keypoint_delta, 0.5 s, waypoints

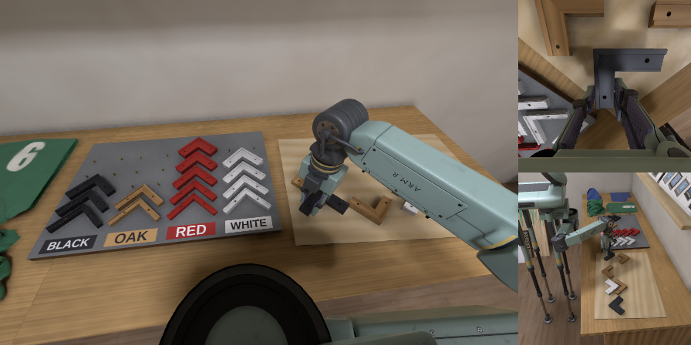R 137 460 288, 0 100 0, 74 0 -67, 29. Base. Head -8 50. Camera 526, 0 77 64, 100 0 0

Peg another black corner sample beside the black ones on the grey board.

R418474522506501494492501508 B500500500 E500500
